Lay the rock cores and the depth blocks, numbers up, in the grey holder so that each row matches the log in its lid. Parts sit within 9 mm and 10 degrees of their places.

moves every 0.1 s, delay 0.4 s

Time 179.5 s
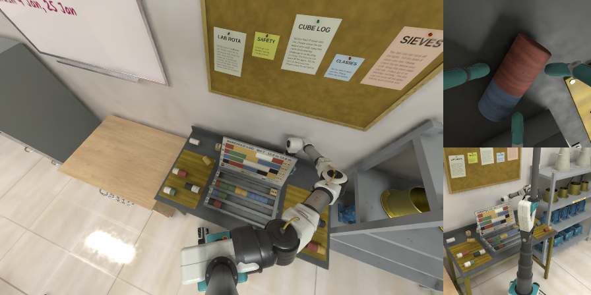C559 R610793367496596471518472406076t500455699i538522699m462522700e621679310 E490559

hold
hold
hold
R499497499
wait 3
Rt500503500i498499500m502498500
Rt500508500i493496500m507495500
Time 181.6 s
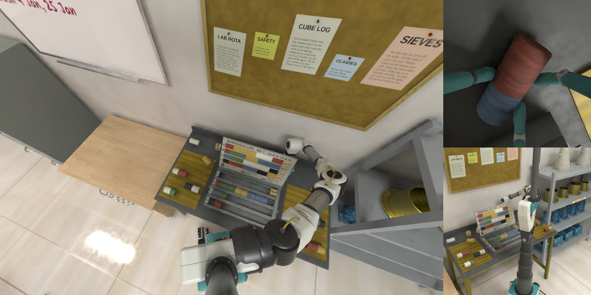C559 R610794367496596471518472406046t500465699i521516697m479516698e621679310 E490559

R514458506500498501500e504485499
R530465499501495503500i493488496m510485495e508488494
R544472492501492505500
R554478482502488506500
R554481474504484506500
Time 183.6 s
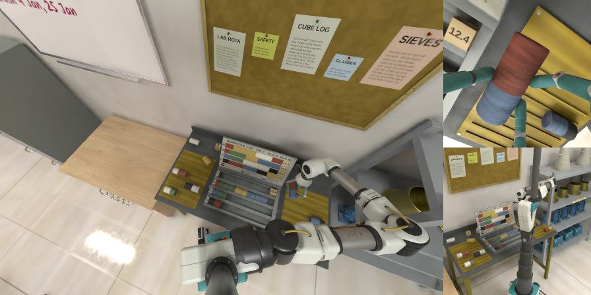C559 R609762324505599489598493480040t500463699i516514697m483514697e642653260 E490559

R431504488498471503500i498487497m504482496
R430505489498471504500
R430505489498472504500
R430505489499472503500e474525559
R431505490499473503500
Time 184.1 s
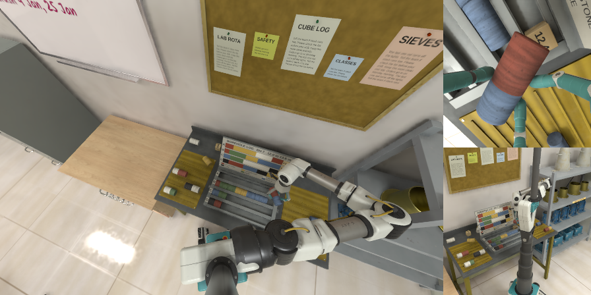C559 R584764318508599489598495521040t500463699i516514697m484514697e640658273 E490559

R431506490500473503500i499487498m503482496
R431506491499473503500
R431506490500472503500
R431506491500473503500
R436506492500475503500e443522545
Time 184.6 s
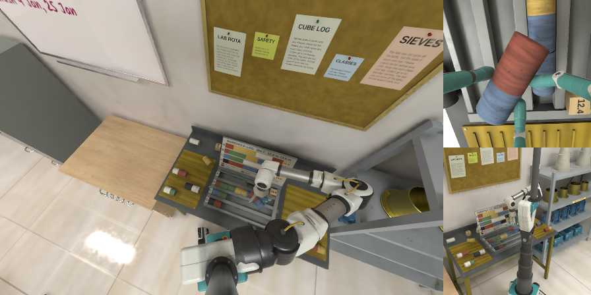C559 R554767314508599490580499560041t500463699i517513697m483514697e630670299 E490559

R442506493500477503500i500486498
R455504494500482502500
R468502495500487502500
R482500497
hold
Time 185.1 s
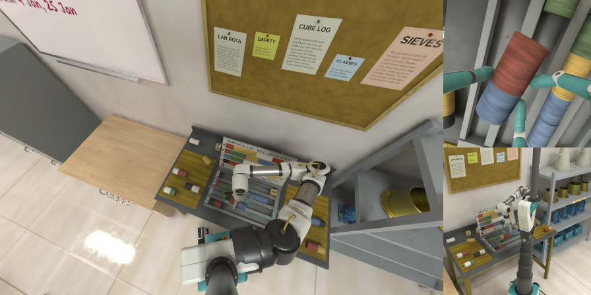C559 R526771310507599493550502586041t500463699i517513697m483514697e606683324 E490559

hold
hold
hold
hold
R499498498
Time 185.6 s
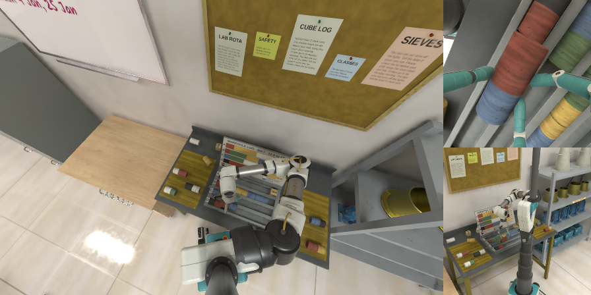C559 R513772309507600494534503594041t500463699i517513697m483514697e594687332 E490559

R499499498
Ri500486498m502483497
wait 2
R503503498501501502500
R507509497502501504500
R509518496502501505500
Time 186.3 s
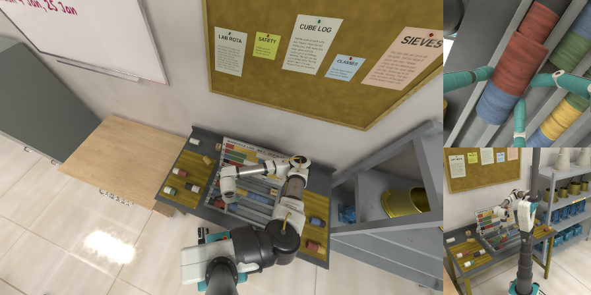C559 R513772309506600494534503594041t500463699i517513697m483514697e594687332 E490559

R507524496502501505500
R503526497
R501525498
R498521499
R497518499
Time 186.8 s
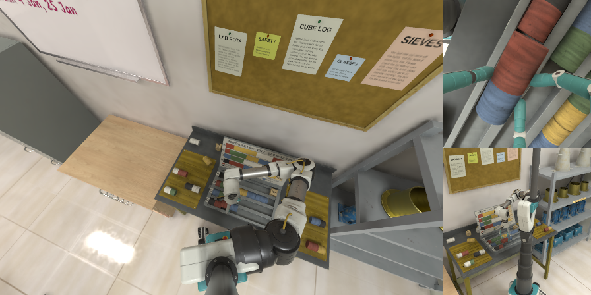C559 R515777309502600496535503594041t500463699i517513697m483514697e598687329 E490559

R496512499
R496507499
hold
R498500500
R499499499
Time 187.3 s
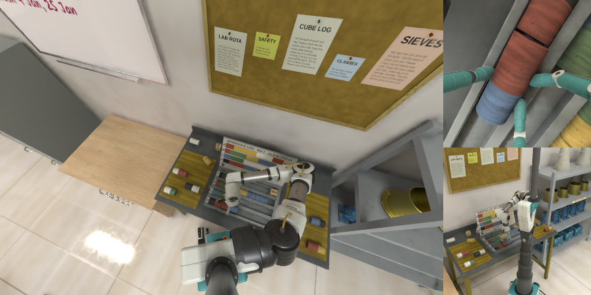C559 R515787308500600497535503594041t500463699i517513697m483514697e599692326 E490559

R500498499
hold
hold
hold
R499499498t500518496i498493499m502488498
Rt500506499i500496500m501496500
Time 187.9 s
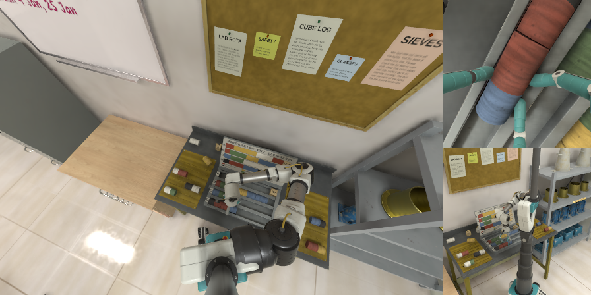C559 R515789308500600497535503594041t500463699i517513697m483514697e599693326 E490559

R499499497t500499500i501500500m499500500
Rt500499500i502500500m499500500
Rt500499500i503500500m498501500
R499498498t500497500i504502500m496502500
R499493499t500494500i509504501m491504501
R499486499t500491500i516508501m483507501
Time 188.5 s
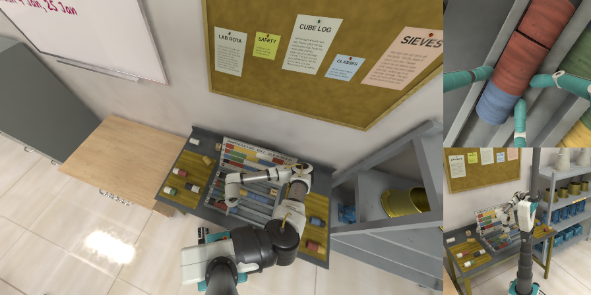C559 R515789308500600497535503594043t500461699i517514697m483515698e599693326 E490559

R499473500t500494500i515506501m485506501
R500462501t500499500i510504501m490503501
R501456503500501499500t500502500
R502456508500502499500t500503500
R507465516500505500500m499500500
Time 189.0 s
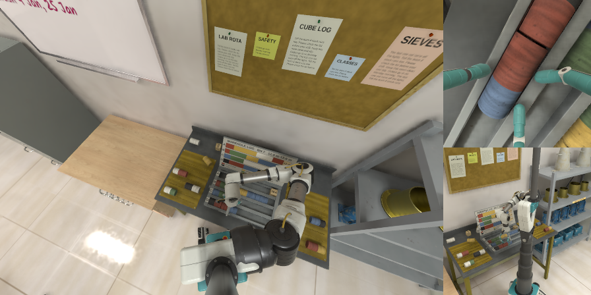C559 R515787308500600497535503594062t500455699i528518698m472519698e599693326 E490559

R513476527500508500500
R520486538500511500500t500501500
R525493547500513499500e527479484
R527498554500514499500
R527501555501515499500
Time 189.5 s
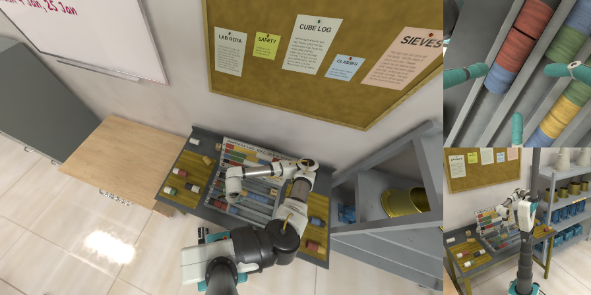C559 R516771311500600497537503593075t500455699i538522699m462522699e602685328 E490559

R525505551501514500500
R523508544501512500500
R517509533501509500500
R511507522501506499500
R505503511
